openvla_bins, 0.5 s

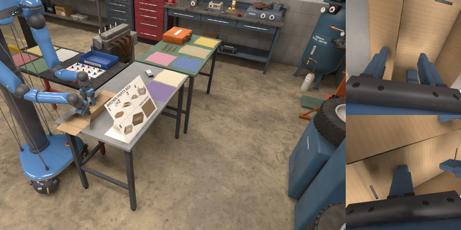R -617 -10 1679, 14 42 90, 35 -87 35, 0. L -625 -90 1720, 3 80 60, 92 21 -32, 61. Base. Camera 1093, 6 -78 -62

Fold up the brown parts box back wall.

130 126 125 128 129 127 0 127 126 127 128 127 129 162 128 128 128
